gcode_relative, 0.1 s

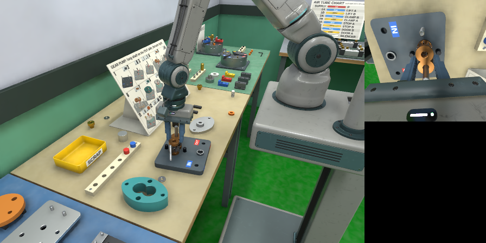R 410 220 71, 0 0 -100, 99 15 0, 34. Base. Camera 113 831 550, 35 -78 -52, -91 -40 0

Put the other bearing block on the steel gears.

G91 G1 X0.2 Y-0.1 Z-2.4 A0.0 B0.0 C0.0 S25.2
